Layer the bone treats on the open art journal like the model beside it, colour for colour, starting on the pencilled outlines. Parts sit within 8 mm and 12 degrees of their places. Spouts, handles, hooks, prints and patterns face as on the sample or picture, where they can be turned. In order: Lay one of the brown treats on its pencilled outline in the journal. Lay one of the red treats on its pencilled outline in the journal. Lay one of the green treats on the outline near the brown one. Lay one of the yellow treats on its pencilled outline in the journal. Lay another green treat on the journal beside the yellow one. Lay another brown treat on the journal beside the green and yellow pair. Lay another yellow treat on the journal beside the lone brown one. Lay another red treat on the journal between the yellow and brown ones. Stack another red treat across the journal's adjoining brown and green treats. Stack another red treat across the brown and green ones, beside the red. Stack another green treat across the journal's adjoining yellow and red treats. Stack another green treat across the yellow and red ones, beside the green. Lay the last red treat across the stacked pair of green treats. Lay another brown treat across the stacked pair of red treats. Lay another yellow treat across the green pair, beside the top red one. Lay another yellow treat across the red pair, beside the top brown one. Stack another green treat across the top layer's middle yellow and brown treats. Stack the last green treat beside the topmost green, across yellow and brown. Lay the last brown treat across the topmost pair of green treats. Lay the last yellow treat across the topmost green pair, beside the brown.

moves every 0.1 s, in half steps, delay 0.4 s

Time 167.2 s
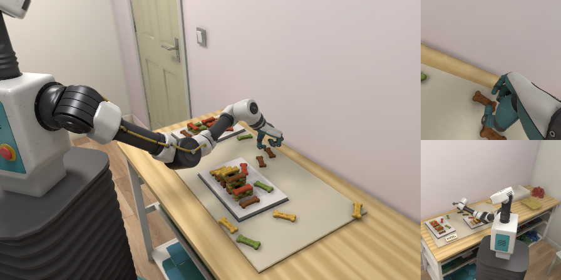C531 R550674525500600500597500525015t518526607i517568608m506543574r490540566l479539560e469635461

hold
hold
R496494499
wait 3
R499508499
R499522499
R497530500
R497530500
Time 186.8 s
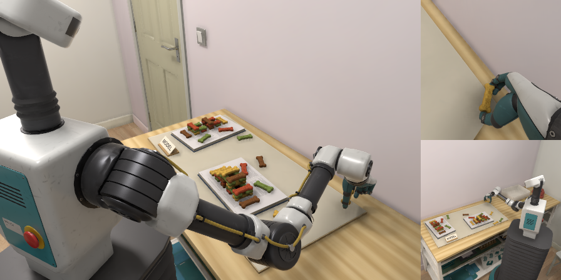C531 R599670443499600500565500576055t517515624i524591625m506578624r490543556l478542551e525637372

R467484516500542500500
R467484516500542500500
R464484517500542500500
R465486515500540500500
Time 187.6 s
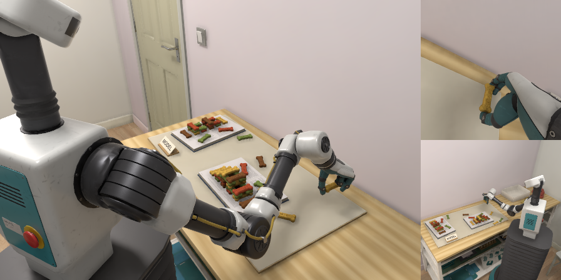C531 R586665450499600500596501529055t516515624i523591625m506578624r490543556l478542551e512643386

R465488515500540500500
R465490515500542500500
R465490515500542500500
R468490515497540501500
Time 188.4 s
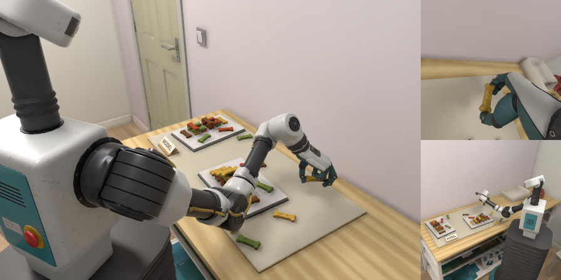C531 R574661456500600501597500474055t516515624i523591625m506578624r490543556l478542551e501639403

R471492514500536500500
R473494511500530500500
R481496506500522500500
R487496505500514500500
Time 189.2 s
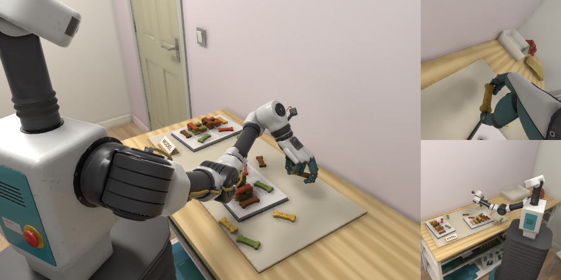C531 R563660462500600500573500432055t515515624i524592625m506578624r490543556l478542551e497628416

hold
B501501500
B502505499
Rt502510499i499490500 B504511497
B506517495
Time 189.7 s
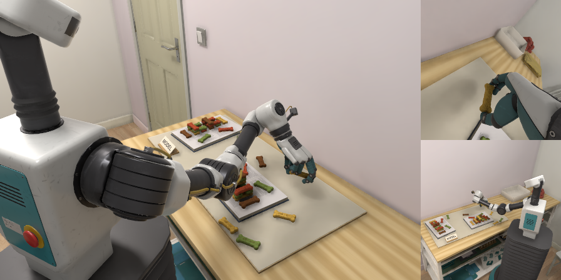C531 R562660462500600500571500429055t515515624i524592625m506578624r490543556l478542551e497627417

B508522494
B510527493
B513533491
R498496499 B515538489
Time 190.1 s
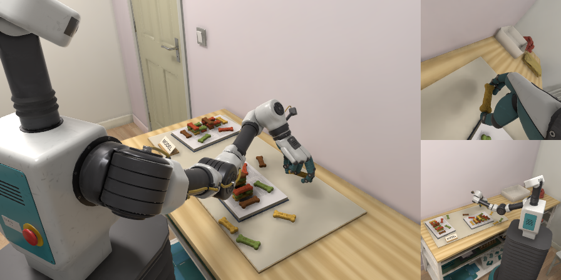C531 R561660463499600500570500429055t515515624i524591625m506578624r490543556l478542551e495627418

B516542488
B517546488
B519550487
B521554485
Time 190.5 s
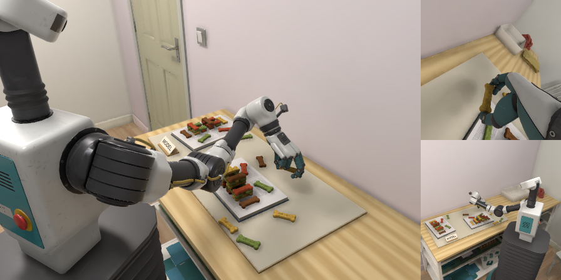C531 R554660470499600500569500427055t515515624i524591625m506578624r490543556l478542551e488627426

B522558484
B524562483
B525564483
B525565482
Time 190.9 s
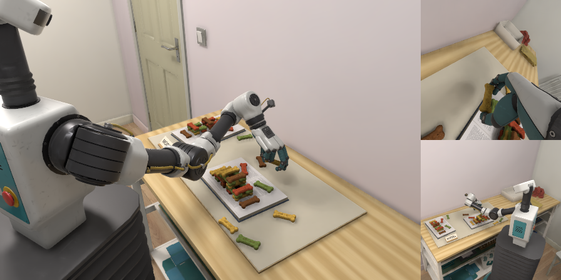C531 R543660481500600500566500425055t515515624i524591625m506578624r490543556l478542551e476627439

Rt503510499i498490500 B526567482
B527568482
B527570481
B527569481
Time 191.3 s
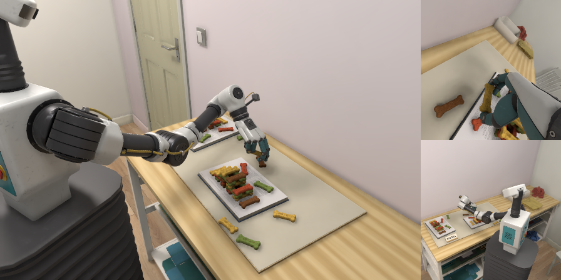C531 R530660497500600500562500422055t515515624i524591625m506578624r490543556l478542551e461627457

B527569481
B527569481
Rt500511499i500491501 B526568481
B525566482
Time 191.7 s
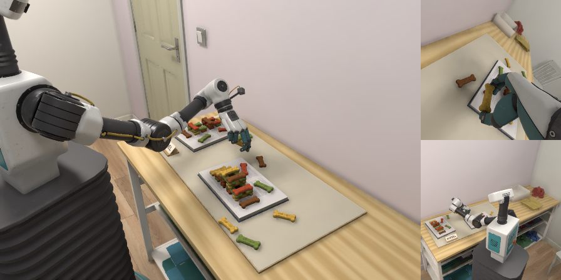C531 R516660515500600500557500418055t517514624i523591625m506578624r490543556l478542551e445627479

B525564483
B524561483
B523558484
B521556485
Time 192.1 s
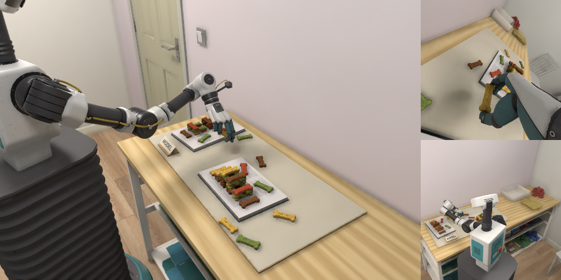C531 R503660533500600500553500415055t517515624i523592625m506578624r490543556l478542551e430627501

B520553486
B518548487
B517544488
B515540489
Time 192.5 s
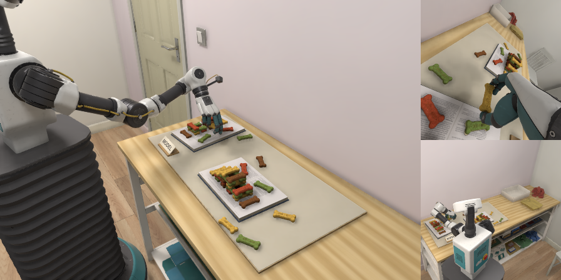C531 R493660550500600500548500413055t516515624i524592625m506578624r490543556l478542551e418627522

B513534490
B511530492
B509524494
B507519495
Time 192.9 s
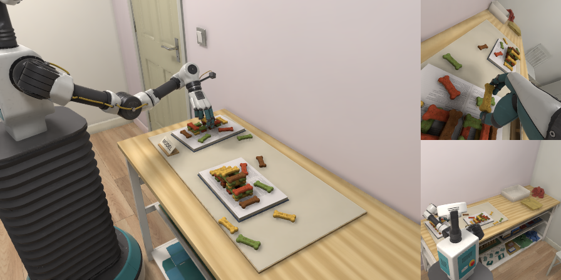C531 R485660563500600500545500411055t516515624i524592625m506578624r490543556l478542551e409627539

B505513496
Rt500509499 B503507498
hold
hold
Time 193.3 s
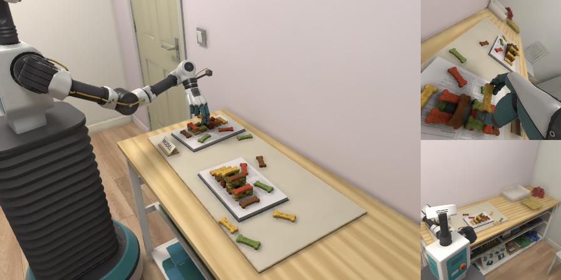C531 R480660572500600500543500410055t516515624i524592625m506578624r490543556l478542551e404627550

hold
hold
hold
hold
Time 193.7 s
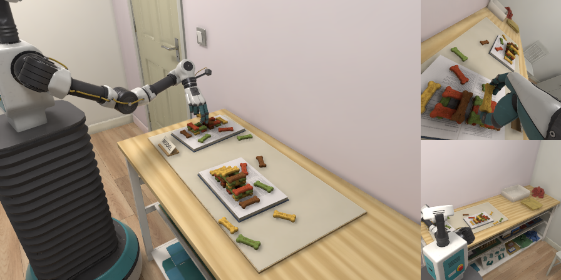C531 R480660573500600500543500409055t515515624i524592625m506578624r490543556l478542551e403627553

hold
hold
R482500514
R467504531500498498500
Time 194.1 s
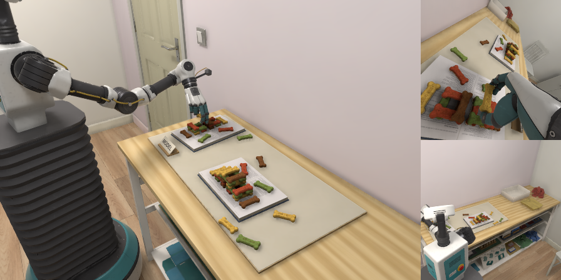C531 R480660573500600500543500410055t515515624i524592625m506578624r490543556l478542551e403627553

R459508541
R463510538
R476506523
hold
hold
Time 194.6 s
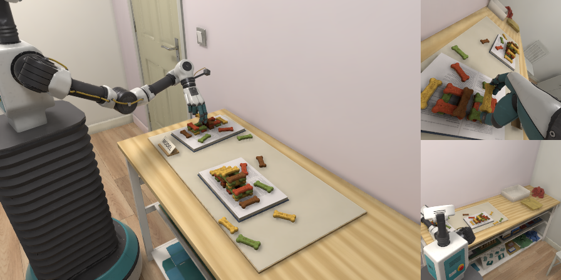C531 R477661576500600500543500410055t515515624i524592625m506578624r490543556l478542551e401628554

R498496500
hold
R503502495
R516514485
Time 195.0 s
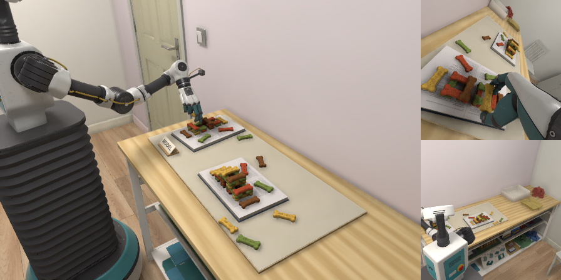C531 R472663581500600500543500410055t515515624i524592625m506578624r490543556l478542551e397628557

R521524481
R516526485500502500500
R506524493t502510499i499490500
R499516498
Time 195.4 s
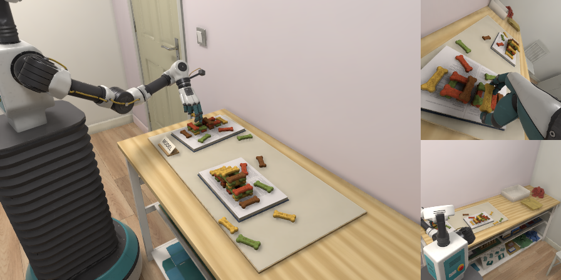C531 R473663581500600500543500410055t515515624i524592625m506578624r490543556l478542551e397628557

R496508499
hold
hold
R496500501501500502500
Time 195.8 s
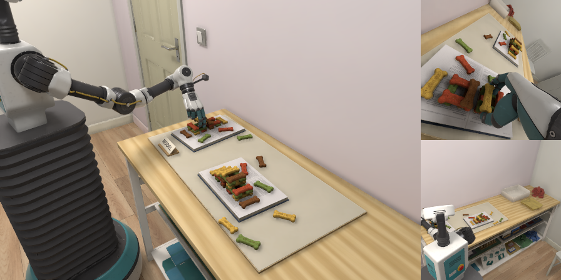C531 R476668578500600500543500410055t515515624i524592625m506578624r490543556l478542551e399628555

R496494501
R496490501501500502500
R496488499
hold
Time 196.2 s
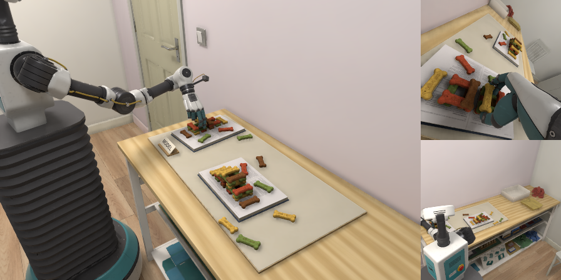C531 R476669578501600500543499410054t516515624i524591625m506577623r490543556l478542551e400628555

R498492500
hold
hold
hold
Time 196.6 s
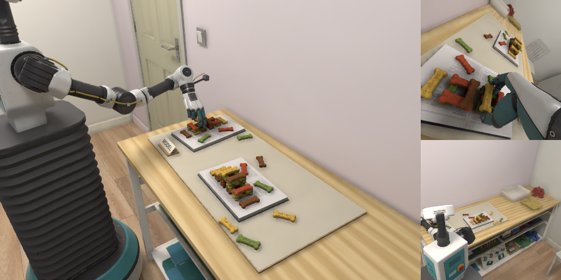C531 R476668578499600500543500410055t516515624i524591625m506578624r490543556l478542551e400628555

Rt501510499m498505501
hold
Rm499505501
Rm500505501
Rm500505501
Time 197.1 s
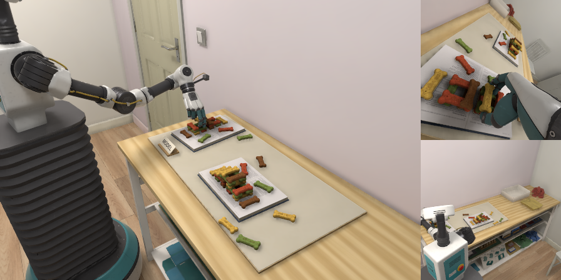C531 R476667578499600500543501410055t516515624i524591625m506578624r490543556l478542551e400628555

Rm500506501
Rm500506500
hold
hold
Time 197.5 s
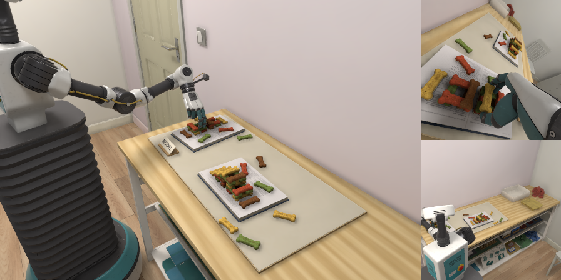C531 R476667578499600500543501410058t516515624i524591625m504585626r490543556l478542551e400628555

hold
Rm500506500
hold
Rm500506500
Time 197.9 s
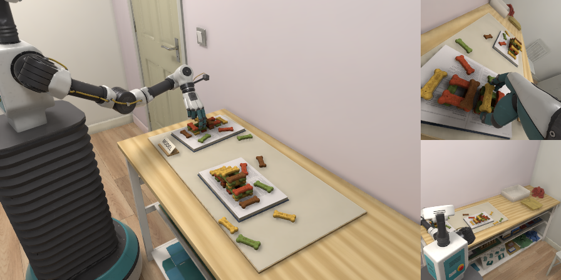C531 R476667578499600500543501410062t516515624i524591625m504592626r490543556l478542551e400628555

Rm500506499
Rm500506499
hold
hold
hold
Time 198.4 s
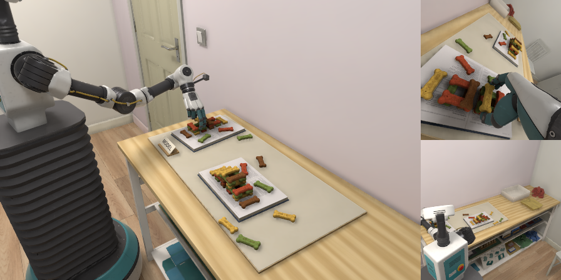C531 R476667578499600500543501410065t516515624i524591625m504599626r490543556l478542551e400628555

hold
R496504499
R494512499
R494514499499500498500
R496508499
R496502499
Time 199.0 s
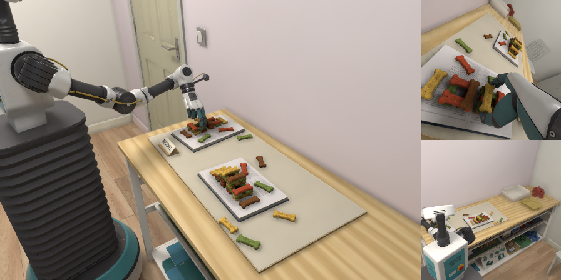C531 R476667578499600500543501410068t516515624i524591625m504604625r490543556l478542551e400628555

R496500499500500500500
hold
hold
R498496500
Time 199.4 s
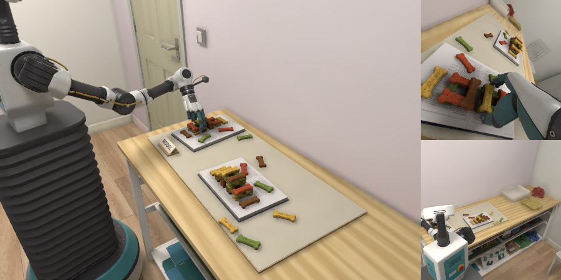C531 R476670578500600500543500410068t516515624i524591625m504604625r490543556l478542551e399629555

Rt498490500i500500501
Rt498488500i499499501
Rt498488499
Ri500502500
